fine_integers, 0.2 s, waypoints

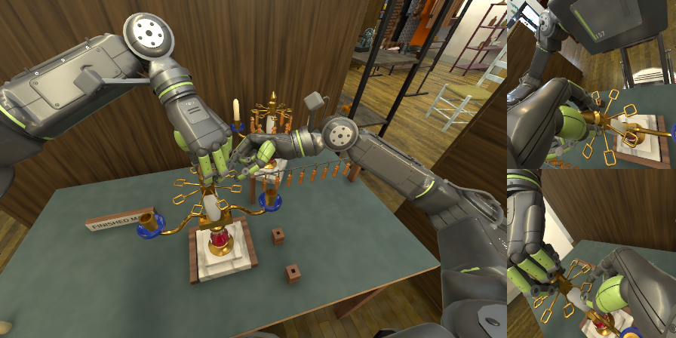R 410 -64 287, -35 81 -47, 92 39 0, 7, tips 15 31 124, 15 61 125, 6 45 63, -10 43 56, -22 42 50. L 381 -3 317, 0 0 -100, 86 51 0, 21, tips 11 -26 127, 23 -61 126, 4 -62 125, -10 -40 66, -21 -39 60. Base. Head -15 42. Camera 103 -23 570, 72 -19 -67, -26 -97 0
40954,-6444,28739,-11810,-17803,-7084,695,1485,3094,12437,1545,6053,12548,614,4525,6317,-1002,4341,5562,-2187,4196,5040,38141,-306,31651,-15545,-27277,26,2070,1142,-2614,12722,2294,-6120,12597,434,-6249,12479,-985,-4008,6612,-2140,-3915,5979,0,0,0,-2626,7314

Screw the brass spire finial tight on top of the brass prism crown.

40939,-6410,28730,-11806,-17807,-7080,0,1624,4553,12023,1779,4653,12121,608,4524,6303,-1014,4365,5548,-2147,4198,5031,38283,-360,31558,-11541,-29182,2,2737,1143,-2234,12667,2243,-6748,12596,387,-6808,12480,-986,-4011,6627,-2121,-3916,5981,-7,2,1,-2618,7314
